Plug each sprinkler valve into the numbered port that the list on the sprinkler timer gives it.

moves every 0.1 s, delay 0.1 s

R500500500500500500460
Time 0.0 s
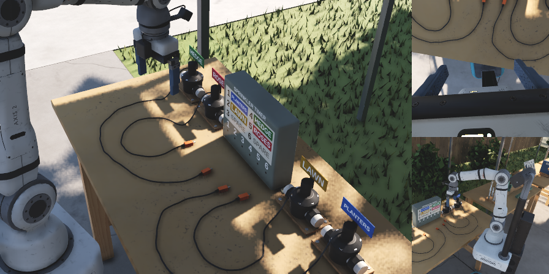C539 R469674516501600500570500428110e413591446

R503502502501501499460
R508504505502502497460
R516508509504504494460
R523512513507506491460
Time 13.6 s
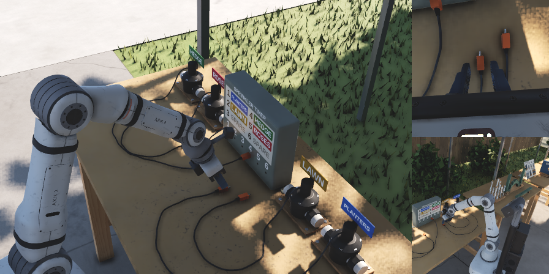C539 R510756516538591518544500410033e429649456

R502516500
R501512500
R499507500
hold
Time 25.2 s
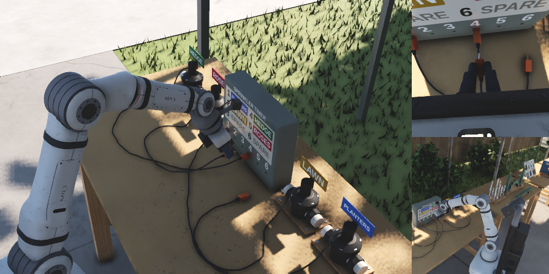C539 R516745532537591520546500411013e433652464

R526514489
R521518498
R515517504
R511513505
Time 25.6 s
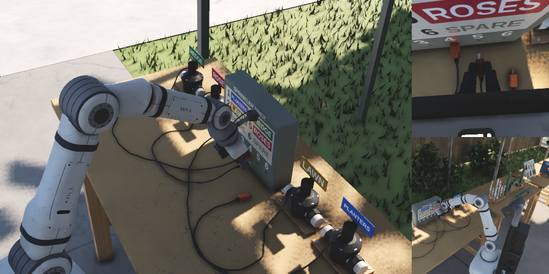C539 R526751528537591520547500412013e440654465

R505506503
hold
hold
hold
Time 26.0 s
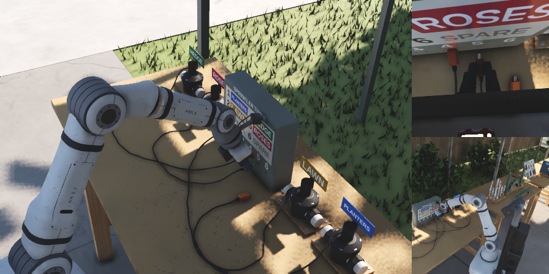C539 R528754529538591520547500411013e443656467

R500500500
R501500500
R503500501500499500500
R505500502
R505500502
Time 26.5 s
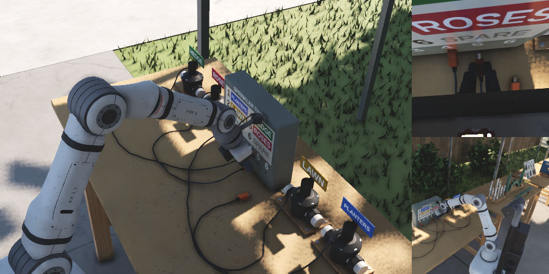C539 R529754530537591520547500412013e443656467

R505500502
R505500503
R505500503
R505500503
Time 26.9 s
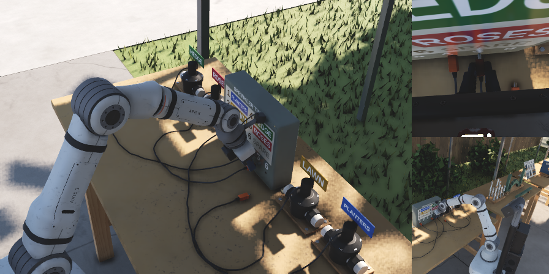C539 R531754531537591520547500412013e445657468

R506500502
R506500503
R507500503
R508501504
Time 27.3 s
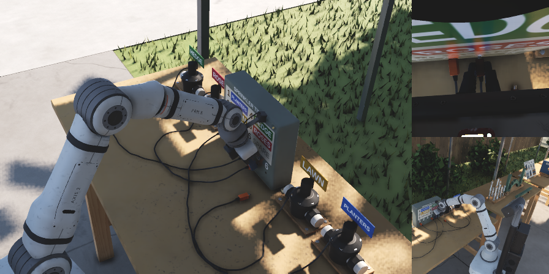C539 R532754531537591519547500412013e446658469

R509501504
R508501504
R510501505
R512501506
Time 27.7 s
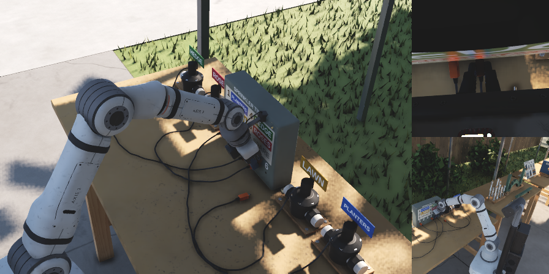C539 R533754532536591519547500412013e447659469

R502501501500500500500
R502501501501500499500
hold
hold
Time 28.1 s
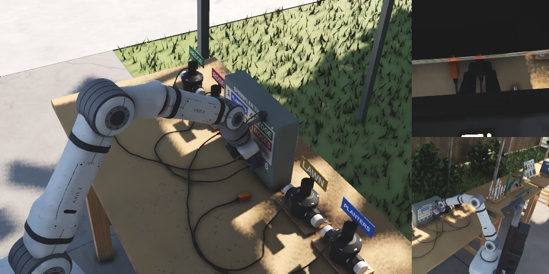C539 R533754532536591519547500412013e447659469

hold
hold
R500500500501500498500
R499500499
hold
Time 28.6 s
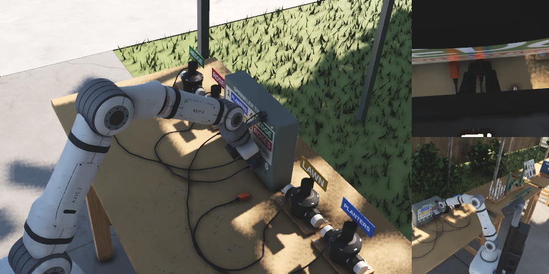C539 R533754532537591520547500412013e446659469

hold
R499500499500500500517
hold
hold
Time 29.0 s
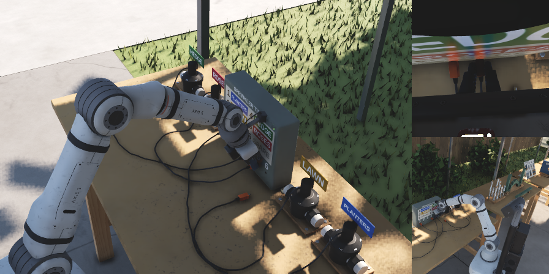C539 R533754532538590520547500412018e446658469

R499500500
hold
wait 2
R497492498
R492485494500500501503
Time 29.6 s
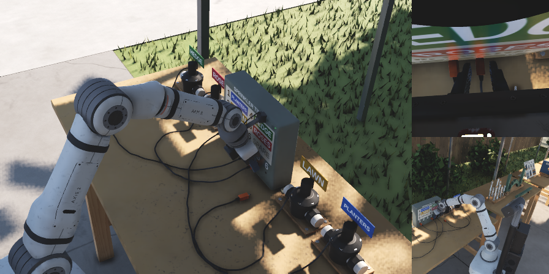C539 R533754532538590520547500412030e446658469

R486479485
R482480475
R482488465
R483498459
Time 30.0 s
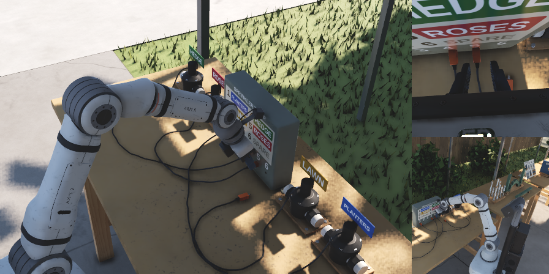C539 R528747526537591520547500412033e440654463

R487504461
R489504467
R492503477
R494503484
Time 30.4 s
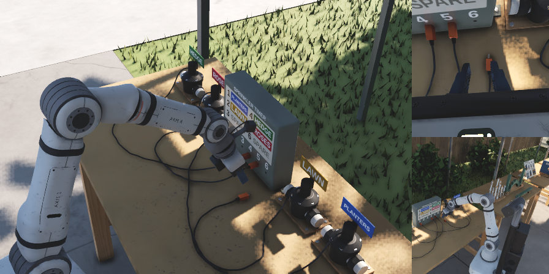C539 R522747511537591520547500412033e433649455

hold
R500500497
hold
hold
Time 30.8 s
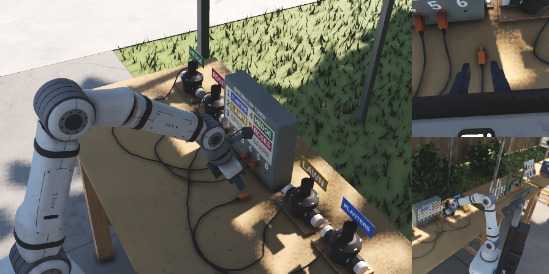C539 R521748507537591520547500412033e431648453

hold
R502506501500501500500
R505513502500502500500
R508521503499503500500
R508524503499503500500
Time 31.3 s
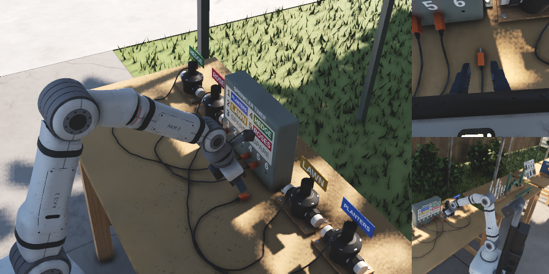C539 R522750507537591520546500411033e433649454

R507524503500502500500
R504521502
R502516500500501500500
R500512500
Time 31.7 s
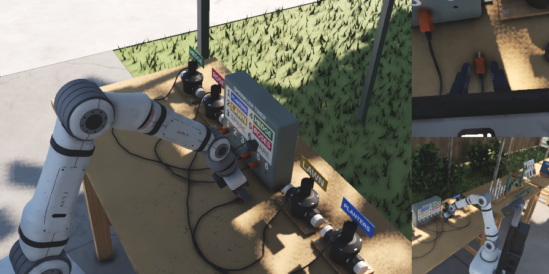C539 R525760509538591518544500410033e439652458

hold
hold
hold
R500500500500500500467
hold
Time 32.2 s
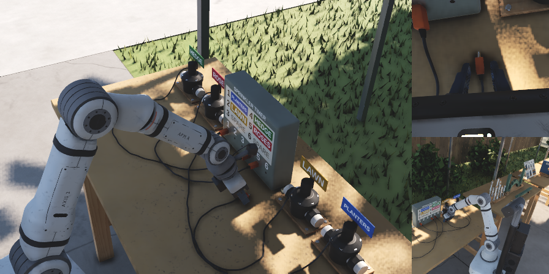C539 R524763509538591518543500410033e440653459

hold
hold
hold
hold
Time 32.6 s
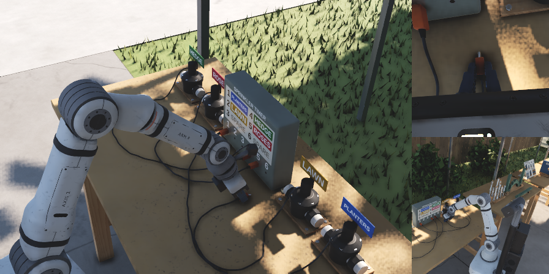C539 R524763509538591518543500410013e440653459

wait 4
R500490503
R499479507
R496466514500499500500
R493460521
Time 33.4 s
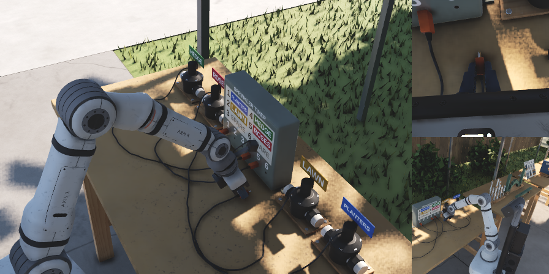C539 R524759510538591518543500410013e439652458

R488464533501498500500
R484476543
R481489550
R479496552500499499500
